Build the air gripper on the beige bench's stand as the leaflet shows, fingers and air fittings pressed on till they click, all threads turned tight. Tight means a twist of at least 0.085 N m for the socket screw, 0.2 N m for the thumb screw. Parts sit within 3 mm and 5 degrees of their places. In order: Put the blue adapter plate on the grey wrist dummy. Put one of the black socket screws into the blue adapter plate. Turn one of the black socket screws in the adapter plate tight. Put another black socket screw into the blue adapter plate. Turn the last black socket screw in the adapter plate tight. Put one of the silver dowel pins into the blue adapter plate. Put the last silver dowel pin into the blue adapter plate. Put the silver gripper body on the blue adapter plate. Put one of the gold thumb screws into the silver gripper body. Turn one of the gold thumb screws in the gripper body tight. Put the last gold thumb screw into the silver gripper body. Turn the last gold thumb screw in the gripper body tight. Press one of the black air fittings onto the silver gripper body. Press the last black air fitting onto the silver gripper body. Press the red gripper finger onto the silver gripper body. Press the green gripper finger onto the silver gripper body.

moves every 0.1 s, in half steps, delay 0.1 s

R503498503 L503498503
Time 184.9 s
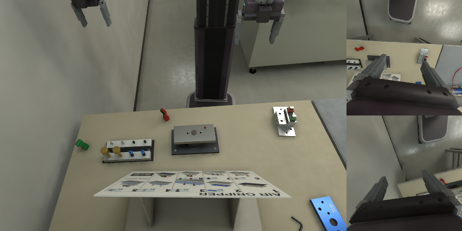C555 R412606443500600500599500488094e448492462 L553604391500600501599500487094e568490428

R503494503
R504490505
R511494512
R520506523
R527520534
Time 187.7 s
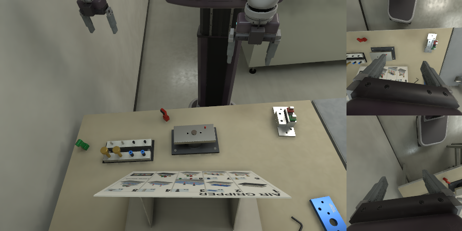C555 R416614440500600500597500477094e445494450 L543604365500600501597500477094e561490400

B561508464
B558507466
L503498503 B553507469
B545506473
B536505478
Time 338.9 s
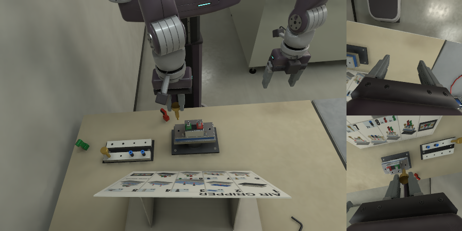C555 R492618341499600500400499498025e475506382 L575635371500600500600500500076e568510387

R594514516502462499500
R583520515500468497500
R557530511500476497500
R533540508499486498500
R514548504499494498500
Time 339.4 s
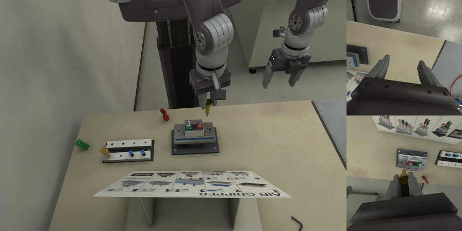C555 R515622345499600501405499468025e488514383 L575635371500600500600500500076e568510387

R503552503499498498500
R498552501
R498546501
R498534504
R498520504
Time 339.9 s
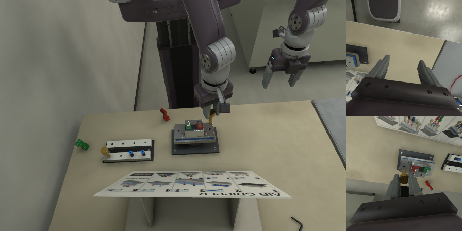C555 R517636345500600500406500465025e491524380 L575635371500600500600500500076e568510387

hold
R497500503
hold
hold
R497502500
R497506500
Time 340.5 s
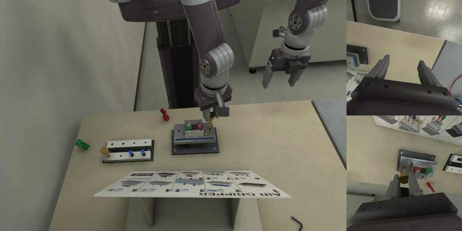C555 R517639345500600500406500466025e492526379 L575635371500600500600500500076e568510387

R496508498
R496508498
R497508500
R497508503
R498508504
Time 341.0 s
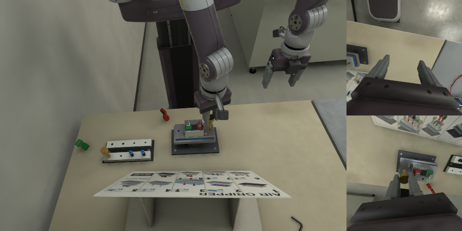C555 R516642344500600500406500466025e492529379 L575635371500600500600500500076e568510387

hold
R498500501
hold
hold
R497498503
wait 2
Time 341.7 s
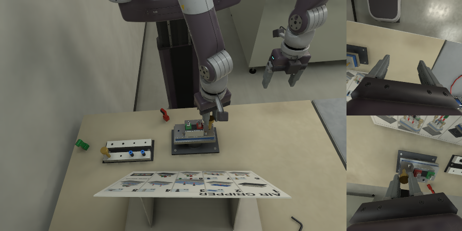C555 R516643344500600500406500466025e492530378 L575635371500600500600500500076e568510387

R498500501
R498504501
R498506501
R498506501
R497506503
hold
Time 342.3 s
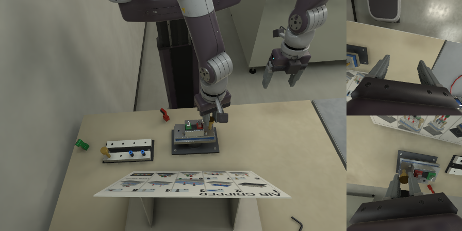C555 R517645344500600500406500466025e493531378 L575635371500600500600500500076e568510387

hold
hold
R496500501500524500500
R496500501500552500500
R496500501500580500500
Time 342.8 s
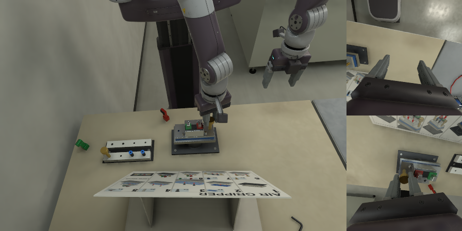C555 R517645345500600500404500472025e493532378 L575635371500600500600500500076e568510387

R496500501500600500500
R497500500500610500500
R498500501498612501500
R498500501498612501500
R498500501500612500500
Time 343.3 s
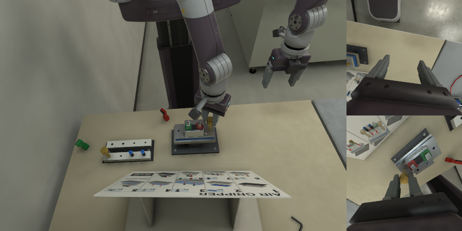C555 R517645345500600500417500556025e492532378 L575635371500600500600500500076e568510387

R498500501500612500500
R498500501498614501500
R500500500498612501500
R500500500500612500500
R499500498500612500500
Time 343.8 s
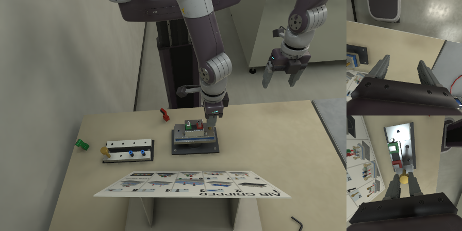C555 R516645345500600500505500600025e492532378 L575635371500600500600500500076e568510387

R499500498500612500500
R499500498498612501500
R499500498498612501500
R499500498497612500500
R499500498497612500500
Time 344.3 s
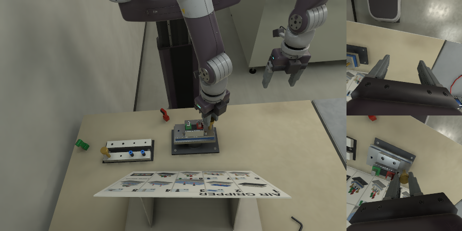C555 R517645345500600501588500547025e492532378 L575635371500600500600500500076e568510387

R499500498498612501500
R497500497498614501500
R497500497498614501500
R496500498498612501500
R496500498498610501500
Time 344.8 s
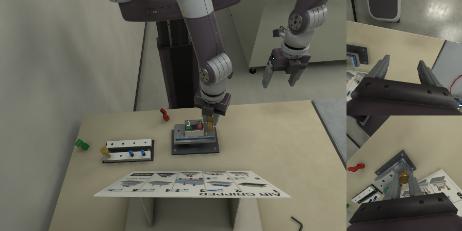C555 R517645345500600501585500448025e492532378 L575635371500600500600500500076e568510387

R496500498498612501500
R496500498500612503500
R497500500500612503500
R496500501498612501500
R496500501498610501500
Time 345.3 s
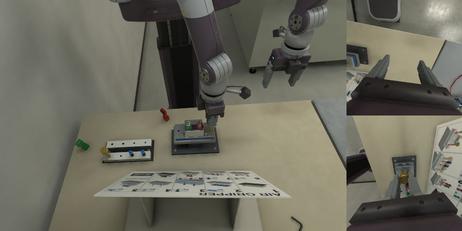C555 R517645345500600500500500400025e492532378 L575635371500600500600500500076e568510387

R496500501498590501500
R496500501498566501510
R496500501500536500507
hold
R498498501498502501500
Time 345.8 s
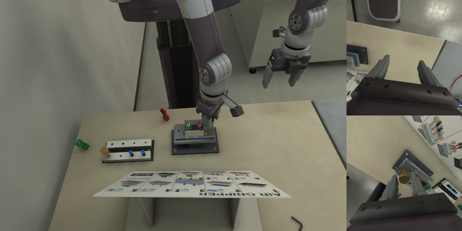C555 R517646345500600500435501424035e492532378 L575635371500600500600500500076e568510387

hold
hold
hold
hold
R497498503500474500500
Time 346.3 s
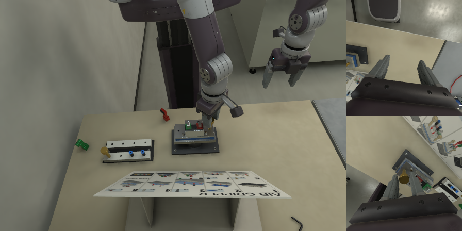C555 R517646345500600500434500425032e493532378 L575635371500600500600500500076e568510387

R497498503500444500500
R497498503502416499500
R498498501502398499500
R498498501500390500500
R498498501500388500500
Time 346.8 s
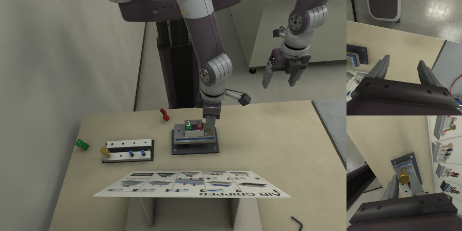C555 R517645345500600500494500400032e492532378 L575635371500600500600500500076e568510387

R497498503500388500500
R497498503502390499500
R497498503502390499500
R498498501500388500500
R498498501500388500500
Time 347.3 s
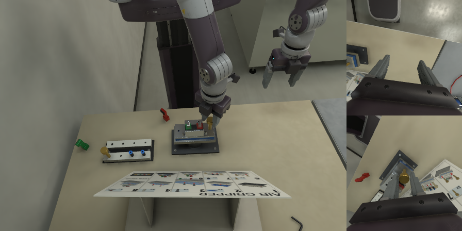C555 R517645345500600500583500444032e492532378 L575635371500600500600500500076e568510387

R498498501502388499500
R497498503502390499500
R497498503500390500500
R497498503500388500500
R497498503500388500500
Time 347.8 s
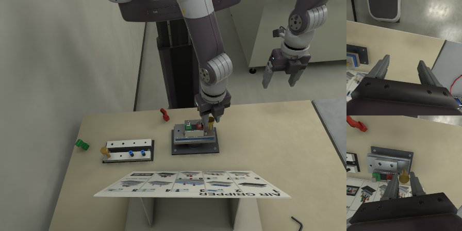C555 R517645345500600500591500542032e492532378 L575635371500600500600500500076e568510387

R497498503500388500500
R498498501500388500500
R498498501502388499500
R497498503502390499500
R497498503500390500500e503496495 Le501502502
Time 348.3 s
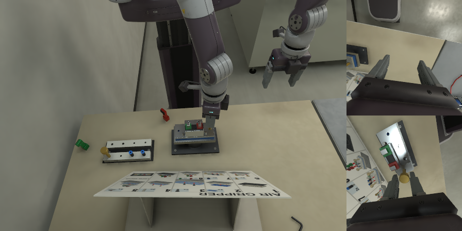C555 R517645345500600501511499599032e492532378 L575635371500600500600500500076e568510387

R497498503499388498500
R498498501499388498500
R498498501500388500500
R498498501500388500500
R498498501500388500500
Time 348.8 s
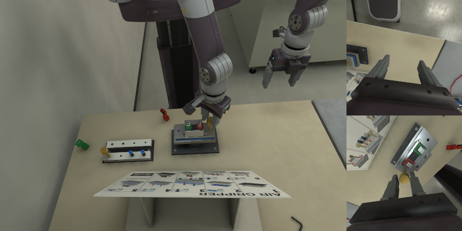C555 R517645345500600500420500560032e493531378 L575635371500600500600500500076e568510387

R498498501500388500500
R497498503502392499500
R497498503500408497500
R497498500499430498500
R497498503500462500500
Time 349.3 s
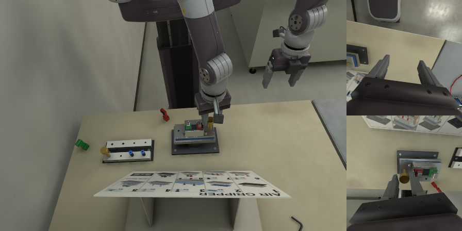C555 R517645345500600500404500472032e493531378 L575635371500600500600500500076e568510387

R497498503500486500500
hold
R498498501500500500468
R497498503500502500500
hold
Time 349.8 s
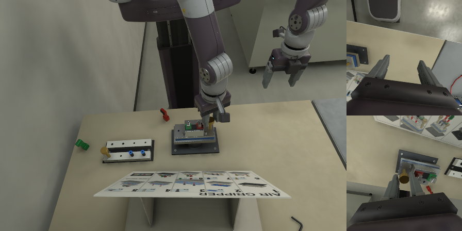C555 R517645345500600500408500461025e493531378 L575635371500600500600500500076e568510387

hold
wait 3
R497498503500526500500
R497498503500556500500
R497498503500584500500
R497498503500602500500
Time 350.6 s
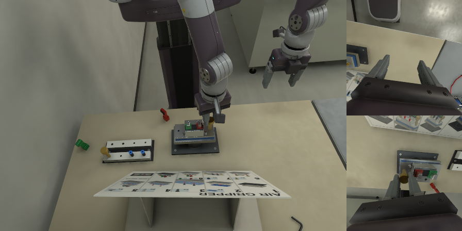C555 R517645345500600500402500480025e493531378 L575635371500600500600500500076e568510387

R498498501500608500500
R498498501498610501500
R498498501498612501500
R498498501498612501500
R498498501500612500500
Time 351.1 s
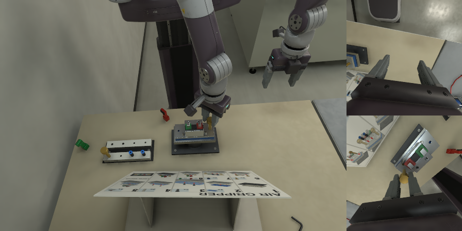C555 R517645345500600500429500570025e493531378 L575635371500600500600500500076e568510387

R498498501500612500500
R498498501500612500500
R498498501500612500500
R498498501500612500500
R500498500500610500500
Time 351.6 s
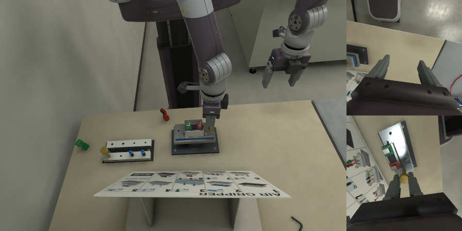C555 R517645345500600500524500597025e492531378 L575635371500600500600500500076e568510387

R500498500498610501500
R500498500498612501500
R500498500500612500500
R499498498500612500500
R497498500498612501500
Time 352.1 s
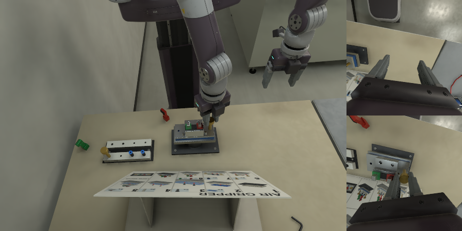C555 R517645345500600500595500530025e493532378 L575635371500600500600500500076e568510387

R497498500498612501500
R497498500500612500500
R497498500500612500500
R497498500498610501500
R497498500498612501500
